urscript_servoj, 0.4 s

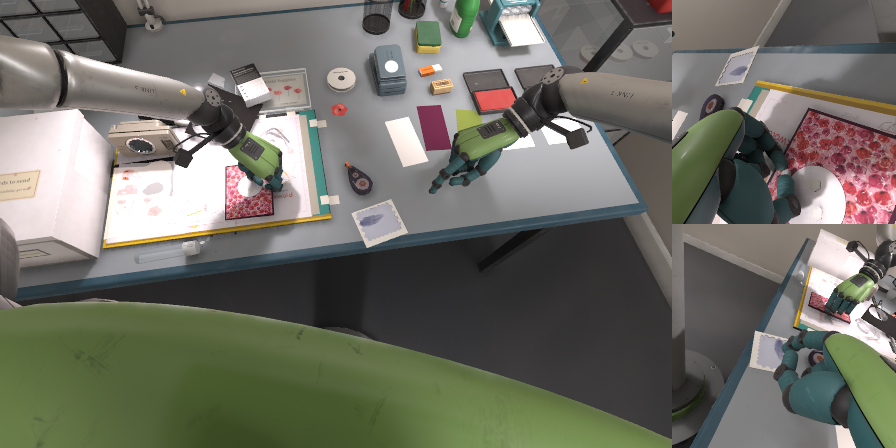R joints 82 28 -122 61 -26 72 83, 496 -148 93, -33 4 -94, -32 94 15, 0, tips 32 78 94, 28 109 121, 6 40 64, -10 38 59, -22 37 55. L joints 78 48 -126 81 -37 43 72, 450 259 3, 1 0 -100, 23 97 0, 0, tips 18 -35 106, 19 -55 108, 7 -44 70, -10 -41 62, -21 -40 56. Camera 107 14 681, 39 9 -92, 23 -97 0
servoj([1.4353, 0.4887, -2.1311, 1.0665, -0.4544, 1.2577, 1.4477]) # right
rq_move(255) # right
set_thumb([0.032, 0.078, 0.094]) # right
set_index([0.028, 0.109, 0.121]) # right
set_middle([0.006, 0.040, 0.064]) # right
set_ring([-0.010, 0.038, 0.059]) # right
set_little([-0.022, 0.037, 0.055]) # right
servoj([1.3700, 0.8462, -2.2025, 1.4126, -0.6506, 0.7452, 1.2521]) # left
rq_move(255) # left
set_thumb([0.018, -0.035, 0.106]) # left
set_index([0.019, -0.055, 0.108]) # left
set_middle([0.007, -0.044, 0.070]) # left
set_ring([-0.010, -0.041, 0.062]) # left
set_little([-0.021, -0.040, 0.056]) # left

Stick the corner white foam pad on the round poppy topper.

set_index([0.028, 0.108, 0.121]) # right
set_little([-0.022, 0.038, 0.056]) # right
set_thumb([0.018, -0.036, 0.105]) # left
set_index([0.019, -0.053, 0.106]) # left
set_middle([0.007, -0.043, 0.070]) # left
